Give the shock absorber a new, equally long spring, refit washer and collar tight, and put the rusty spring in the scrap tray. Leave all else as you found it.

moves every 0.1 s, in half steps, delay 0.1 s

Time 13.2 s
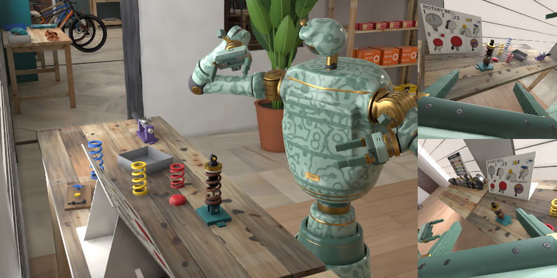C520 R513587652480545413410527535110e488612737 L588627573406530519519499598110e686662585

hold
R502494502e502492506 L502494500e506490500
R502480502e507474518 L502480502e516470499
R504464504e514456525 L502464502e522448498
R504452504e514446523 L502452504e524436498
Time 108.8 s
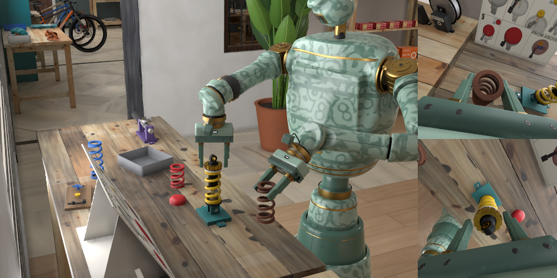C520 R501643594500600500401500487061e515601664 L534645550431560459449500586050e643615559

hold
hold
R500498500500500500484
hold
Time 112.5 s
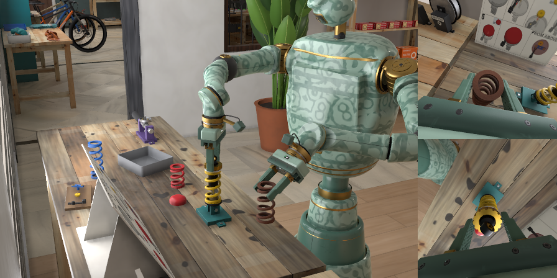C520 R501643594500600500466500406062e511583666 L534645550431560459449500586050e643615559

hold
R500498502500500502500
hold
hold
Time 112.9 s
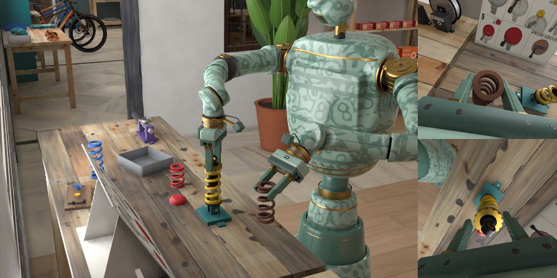C520 R501643594500600500466500406062e511583666 L534645550431560459449500586050e643615559

hold
R502500500500472498500
R502500500500444498500
R502498500500418500500
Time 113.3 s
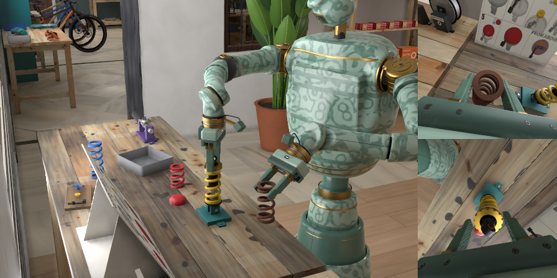C520 R501643594500600500485500401062e511584666 L534645550431560459449500586050e643615559

R500498502502402500500
R500500502502396498500
R502500500502392498500
R502500502502392500500
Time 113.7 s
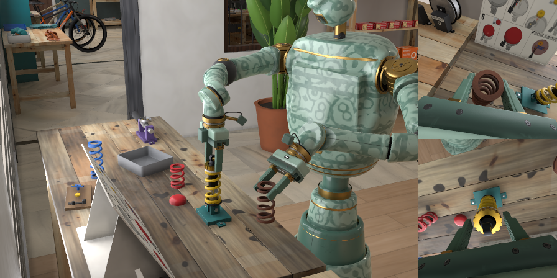C520 R501643594500600500556500417062e511587666 L534645550431560459449500586050e643615559

R502498502502392500500
R500498500502394498500
R500498500502394498500
R502500500502392500500e502508500
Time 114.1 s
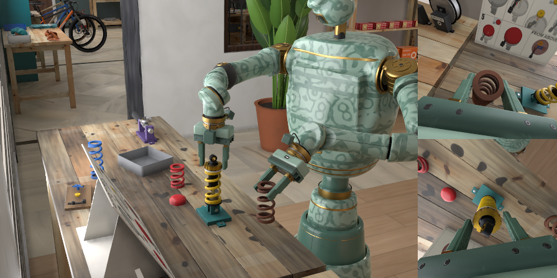C520 R501643594500600500596500473062e511590666 L534645550431560459449500586050e643615559

R502498502500392500500
R500496502502392500500
R500498502502394498500
R502500500502394498500
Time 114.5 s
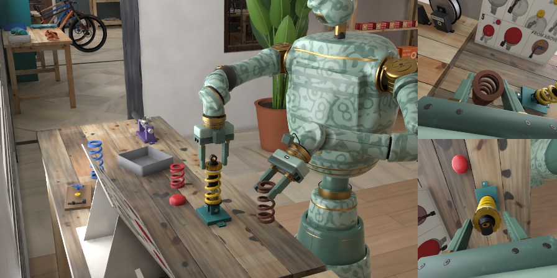C520 R501643595500600500581500558062e512593666 L534645550431560459449500586050e643615559

R502500500502394500500
R500500500502394500500
R500498502500392500500
R500498502500392500500
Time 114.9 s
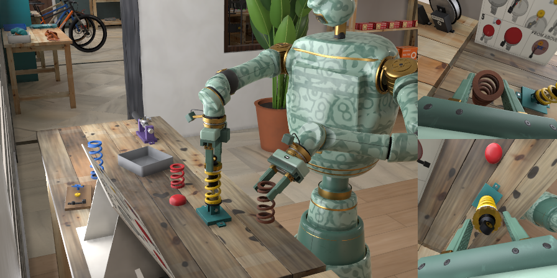C520 R501643594500600500516500599062e513596665 L534645550431560459449500586050e643615559

R502498502502392500500
R502498500502394500500
R502498500502394498500
R502500500502392498500
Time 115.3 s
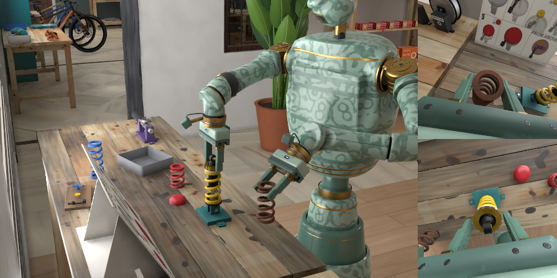C520 R501643594500600500440500580062e514598665 L534645550431560459449500586050e643615559

R500498500502394500500
R500498500500392500500
R500498502500394500500e498504500
R502500502502410500500
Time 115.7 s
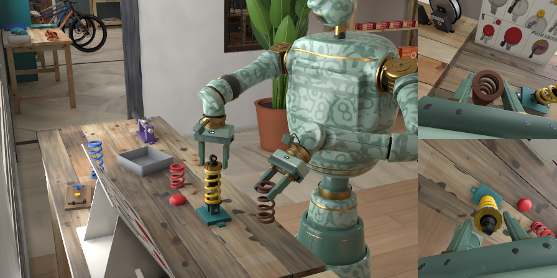C520 R501643594500600500401500514062e514600665 L534645550431560459449500586050e643615559

R500498502502432500500
R502498502500460500500
R500498500
R500498502500498500500
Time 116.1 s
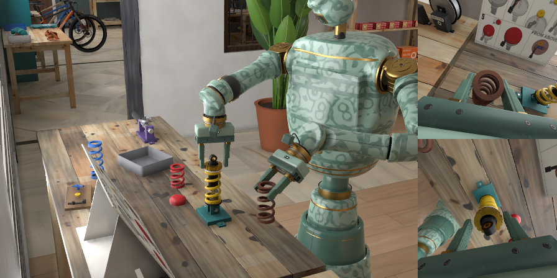C520 R501643594500600500402500481062e515601665 L534645550431560459449500586050e643615559

R500498502500500500484
hold
hold
hold
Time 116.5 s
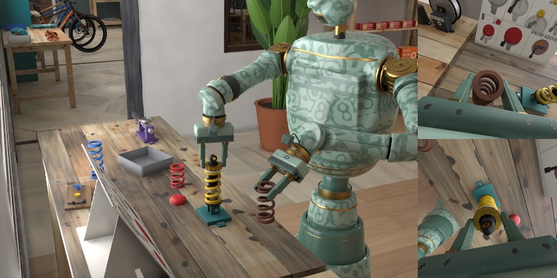C520 R501643595499600500402499481053e514600665 L534645550431560459449500586050e643615559

R504500500500506498500
R504500500500528500500
R504500500500554500490
R504500500498580500500
R504500500498598500500
